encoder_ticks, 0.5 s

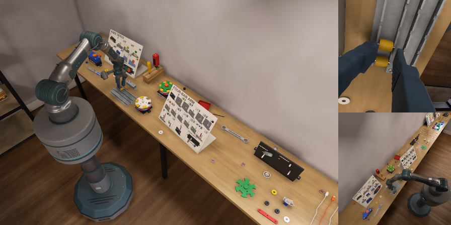R joints 31 74 76 5 39 -71, 541 -284 873, -11 13 -98, -59 79 17, 30. Torso joints 426. Base. Camera -943 -486 2235, 64 -9 -77, -16 -99 -1
2396,2890,2918,2109,2490,1235,30,426,0,0,2048

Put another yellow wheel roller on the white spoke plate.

2401,2903,2911,2123,2478,1215,30,427,0,0,2048
